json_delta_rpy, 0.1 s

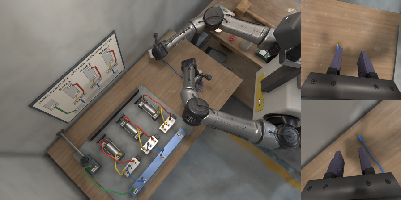R 695 -204 104, 28 -43 -86, -84 -54 0, 36. L 377 -35 104, -52 29 -80, 50 87 0, 36. Base. Camera 563 454 1170, 7 -30 -95, -97 -23 0

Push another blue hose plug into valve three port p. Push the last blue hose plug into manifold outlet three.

{"right": {"position": {"x": -2.8, "y": -4.2, "z": -1.4}, "rotation": {"roll": -2.7, "pitch": -1.5, "yaw": 2.9}}, "left": {"position": {"x": -5.2, "y": -4.0, "z": -1.8}, "rotation": {"roll": 1.2, "pitch": 2.2, "yaw": 1.1}}}
